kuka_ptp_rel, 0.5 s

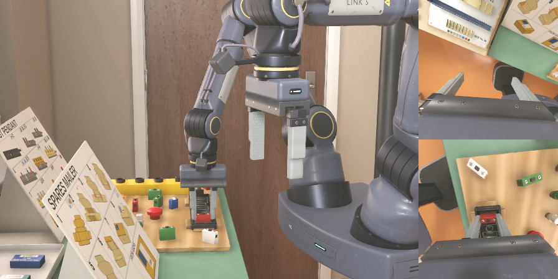R joints -5 25 -2 126 -35 34 -40, 354 -196 46, 0 1 -100, 95 -30 0, 35. L joints 6 14 -2 73 -19 90 -9, 450 369 317, 0 0 -100, 0 -100 0, 110. Torso joints 485. Base. Camera 841 1131 523, -35 -92 -20, -93 36 0

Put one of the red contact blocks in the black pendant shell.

R: PTP_REL {A1 0.08, A2 0.65, A3 -0.35, A4 0.11, A5 -0.49, A6 -0.81, A7 0.28}
R: GRIP(0.0)
L: PTP_REL {A1 0.01, A2 0.00, A3 0.00, A4 0.07, A5 0.00, A6 -0.06, A7 0.01}
